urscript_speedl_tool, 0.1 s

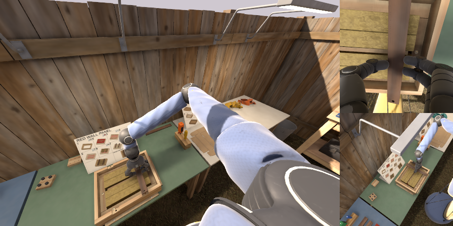R -223 826 394, -1 100 0, 88 1 48, 32, tips 0 -29 159, 15 26 160, -15 26 160. Base. Camera 936, 0 60 80, 100 0 0

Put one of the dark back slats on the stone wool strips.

speedl(in_tool([0.000, -0.001, 0.060, 0.05, 0.02, 0.00]), a=5)
rq_move(226)
set_thumb([0.000, 0.000, 0.000])
set_index([0.000, 0.000, 0.000])
set_middle([0.000, 0.000, 0.000])
set_base([0.000, 0.000, 0.00])
